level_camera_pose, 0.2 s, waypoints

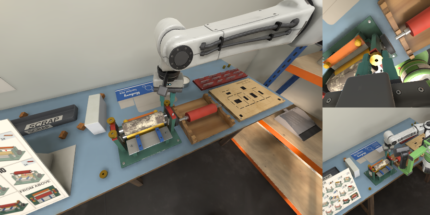R 23 317 296, 0 100 0, 100 0 -3, 26. Base. Head -25 50. Camera 479, 0 76 64, 100 0 0
R506579324500600500600500497026 B500500500 E500500

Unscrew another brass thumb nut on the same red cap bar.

R506579324500600500589500545000
